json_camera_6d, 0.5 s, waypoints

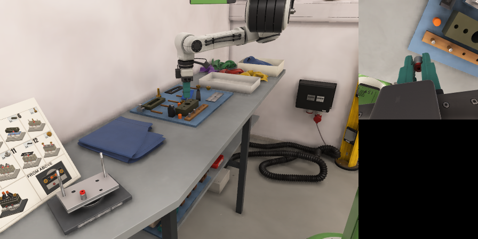R 33 -113 1169, 3 90 43, -8 -43 90, 15. Base. Camera 1397, -3 -91 -42
{"arm": {"position": [0.033, -0.113, 1.169], "rotation": [-0.996, 0.064, -0.063, -0.084, -0.426, 0.901], "gripper": 0.015}, "base": [0.000, 0.000, 0.000]}

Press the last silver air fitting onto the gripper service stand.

{"arm": {"position": [-0.058, -0.055, 0.997], "rotation": [-0.953, 0.155, -0.259, -0.300, -0.399, 0.866], "gripper": 0.000}, "base": [0.000, 0.000, 0.000]}
